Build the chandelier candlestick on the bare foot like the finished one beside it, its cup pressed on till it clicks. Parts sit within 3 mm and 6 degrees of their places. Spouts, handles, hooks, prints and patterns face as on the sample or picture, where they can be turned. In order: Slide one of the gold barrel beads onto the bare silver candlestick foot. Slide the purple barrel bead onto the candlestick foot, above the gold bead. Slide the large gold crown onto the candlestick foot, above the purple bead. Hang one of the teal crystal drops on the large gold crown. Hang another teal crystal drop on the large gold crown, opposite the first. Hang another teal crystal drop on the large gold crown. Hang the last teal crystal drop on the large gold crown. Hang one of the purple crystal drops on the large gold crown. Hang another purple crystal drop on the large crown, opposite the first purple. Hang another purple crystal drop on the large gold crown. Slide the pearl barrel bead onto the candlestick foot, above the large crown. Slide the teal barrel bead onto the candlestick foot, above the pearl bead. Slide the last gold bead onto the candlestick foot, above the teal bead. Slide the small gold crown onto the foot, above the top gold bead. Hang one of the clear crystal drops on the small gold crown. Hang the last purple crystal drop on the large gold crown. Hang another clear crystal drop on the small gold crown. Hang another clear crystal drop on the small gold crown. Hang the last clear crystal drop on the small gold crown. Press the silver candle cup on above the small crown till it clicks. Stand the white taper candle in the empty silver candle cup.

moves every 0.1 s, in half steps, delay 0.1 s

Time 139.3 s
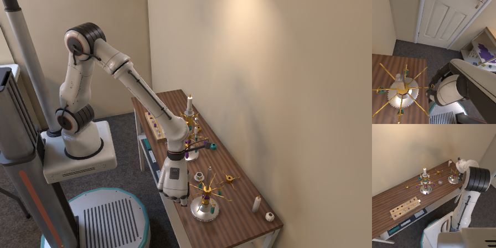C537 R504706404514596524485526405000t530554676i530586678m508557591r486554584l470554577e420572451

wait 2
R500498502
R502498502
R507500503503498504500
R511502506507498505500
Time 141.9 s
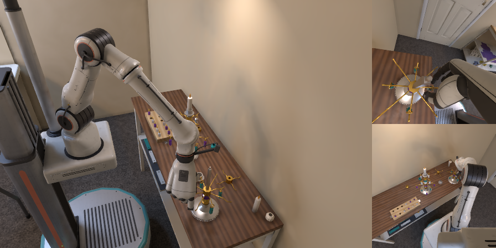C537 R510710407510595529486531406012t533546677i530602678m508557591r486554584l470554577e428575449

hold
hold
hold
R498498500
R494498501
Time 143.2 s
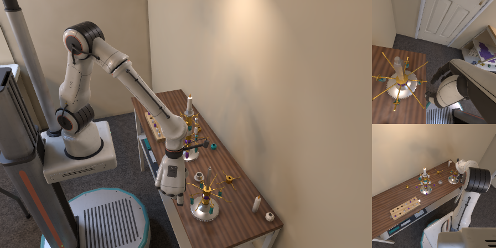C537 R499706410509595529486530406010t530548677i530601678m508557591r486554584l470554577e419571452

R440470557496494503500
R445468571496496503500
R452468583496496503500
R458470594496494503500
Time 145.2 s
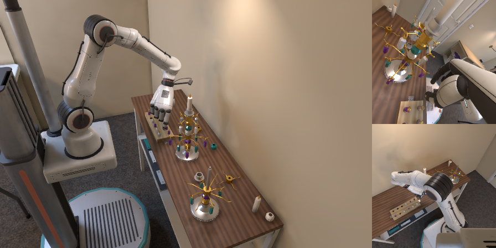C537 R477700517485599501488499401010t530548677i530601678m508557591r486554584l470554577e420576491

R516540560499506513500
R514542546500504508500
R508542529501502504500
R505542513502502502500
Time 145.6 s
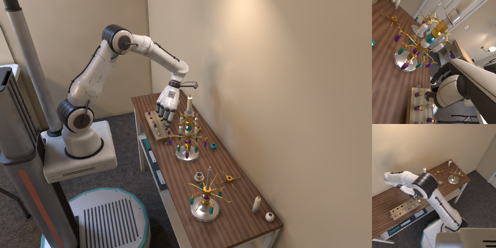C537 R480708529477597499485495401010t530548677i530601678m508557591r486554584l470554577e432588504

R503542504
R500540500
R500534498
R500528498
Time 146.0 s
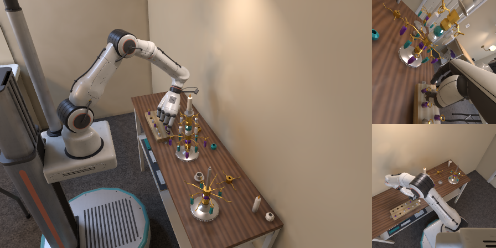C537 R481717530476597499484496401010t530548677i530601678m508557591r486554584l470554577e436593508

R500520498
R500514498
R499508496
R499504496
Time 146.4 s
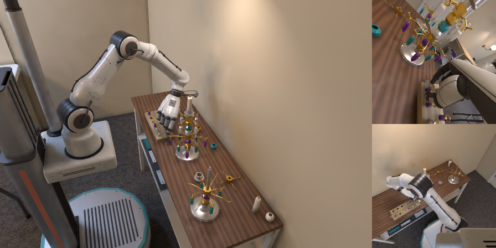C537 R481722530476597500484496401010t530548677i530601678m508557591r486554584l470554577e437595509

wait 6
R499498496
hold
hold
hold
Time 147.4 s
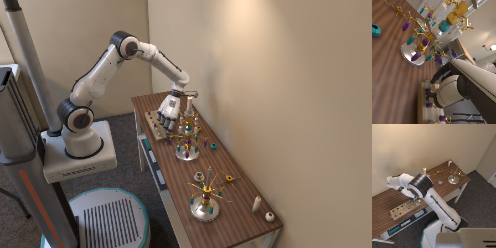C537 R481722530476597500484496401010t530548677i530601678m508557591r486554584l470554577e437595509

Rt500505500i501491501
hold
Ri500491501
Rt499502500i499490500
Ri499490499
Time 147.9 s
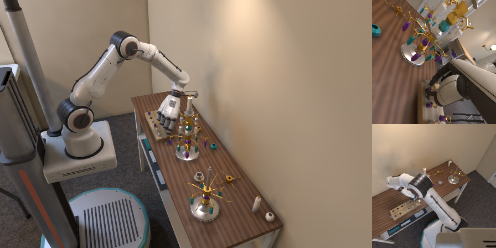C537 R481722530476597500484496401001t530552677i531591679m508557591r486554584l470554577e437595509

hold
Ri500496499
Rt500502500i500495499
Rt501503500i500494499
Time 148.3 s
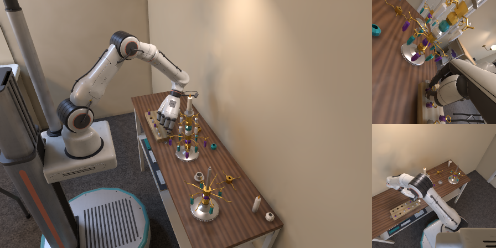C537 R481722530476597500484496401000t529551677i530584678m508557591r486554584l470554577e437595509

Rt501505499i500493498
Rt501506498
Rt500508497i499494497
Rt501509496
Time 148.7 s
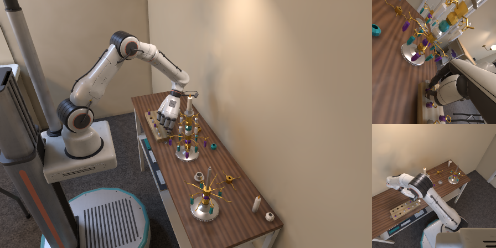C537 R481722530476597500484496401000t529551678i530582678m508557591r486554584l470554577e437595509

R498496498
R498490498
R500484498
R500478498
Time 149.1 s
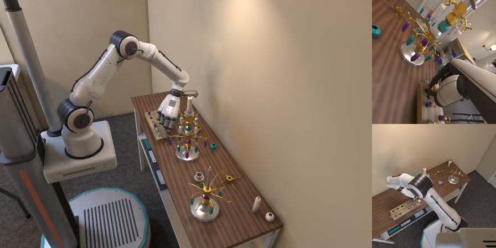C537 R481721530476597500484496401000t530553676i530583678m508557591r486554584l470554577e437595509

R500472498
R499464496
R495460487500498500500
R491454477502496498500
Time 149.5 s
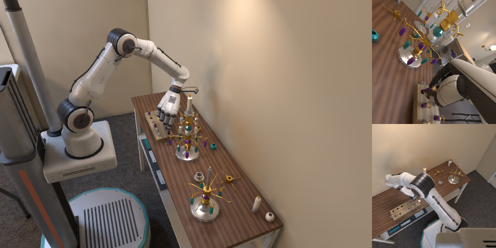C537 R481715530477597500484496401000t530553676i530583678m508557591r486554584l470554577e435592507

R488448464501492496500
R488444451501490494500
R487442437503486493500
R489440427503484493500
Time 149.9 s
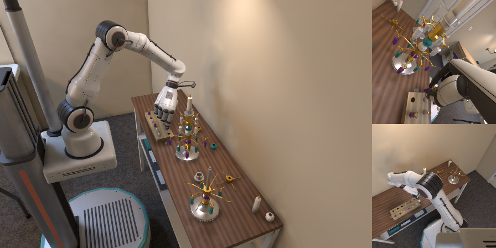C537 R478704521480598500491499400000t530553676i530583678m508557591r486554584l470554577e428583499

R493440418503482493500
R498440411503480493500
R505444403503480493500
R510448402503480495500
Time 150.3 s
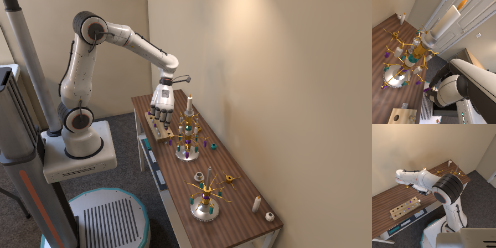C537 R478691503485599502505503400000t530553676i530583678m508557591r486554584l470554577e414571484

R517454403501478496500
R525460403501478496500
R536470409501480496500
R547478413499480496500
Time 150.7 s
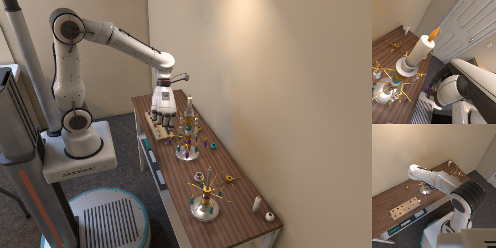C537 R482682483488599504521506402000t530553676i530583678m508557591r486554584l470554577e400566470

R561490420497482496500
R573500428497484496500
R585512436496484499500
R592522442494486499500
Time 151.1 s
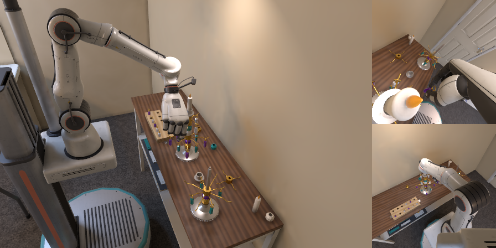C537 R496680466489599503534506406000t530553676i530583678m508557591r486554584l470554577e399566467

R599532447493486497500
R602540452491488496500
R601544455491488496500
R593548458489490496500
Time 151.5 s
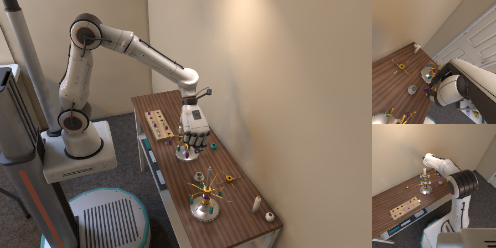C537 R518688455488599497543502410000t530553676i530583678m508557591r486554584l470554577e416570469

R585550458489492494500
R575550460486492493500
R557546460486492493500
R541544459486494493500
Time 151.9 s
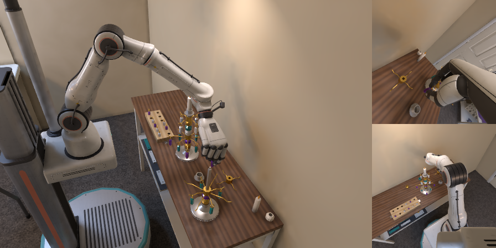C537 R535698445490599488549494413000t530553676i530583678m508557591r486554584l470554577e434578469

R523536463486496493500
R508528470488498492500
R500518480491500494500
R498510488
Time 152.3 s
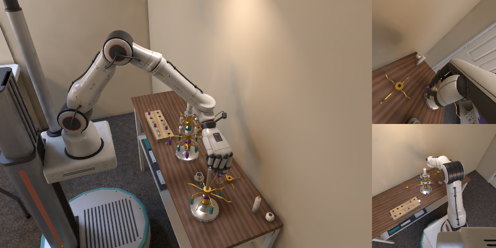C537 R540705437493598479550485415000t530553676i530583678m508557591r486554584l470554577e442583469

R499502496
hold
hold
hold
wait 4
